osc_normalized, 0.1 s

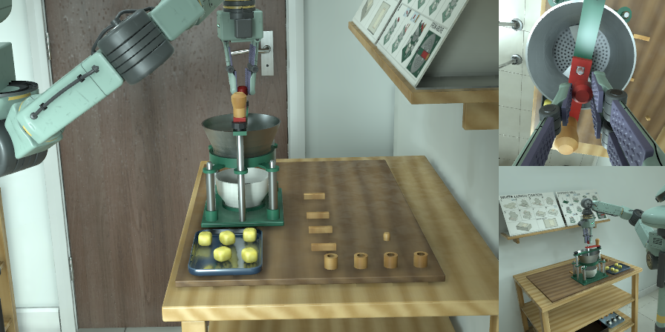R 660 158 284, 0 0 -100, 98 19 0, 20. Base. Camera 687 -1422 589, -1 96 -29, 100 0 -3

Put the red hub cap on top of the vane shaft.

[-0.009, 0.023, -0.008, 0.007, 0.001, 0.000, 1.00, 0.000, 0.000, 0.000]
